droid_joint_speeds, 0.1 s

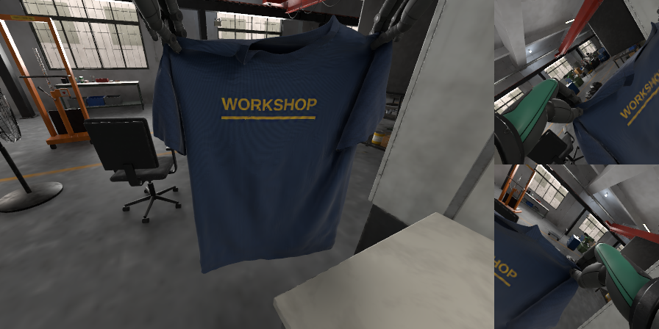R joints 90 31 -13 85 49 -89 2, 610 -263 559, 54 17 -82, 78 25 57, 0, tips 21 48 122, 17 59 126, 5 39 120, -13 47 122, -28 50 110. L joints 95 35 -33 100 54 -82 26, 567 128 558, 57 -21 -79, -74 28 -61, 0, tips 14 -42 125, 22 -53 126, 5 -51 127, -12 -47 122, -28 -49 109. Torso joints 242. Base. Head 0 20. Camera 152 0 523, 89 0 -46, 0 -100 0

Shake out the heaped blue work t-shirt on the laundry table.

[-0.13, 0.12, 0.09, -0.28, 0.14, 0.08, -0.34, 1.00, 0.000, 0.000, 0.000, 0.000, 0.000, 0.000, 0.000, 0.000, 0.000, 0.000, 0.000, 0.000, 0.000, 0.000, 0.000, -0.09, -0.15, -0.24, 0.27, -0.35, -0.14, 0.43, 0.99, 0.000, 0.000, 0.000, 0.000, 0.000, 0.000, 0.000, 0.000, 0.000, 0.000, 0.000, 0.000, 0.000, 0.000, 0.000, 0.000, 0.000, 0.000, 0.00, 0.00, 0.00]
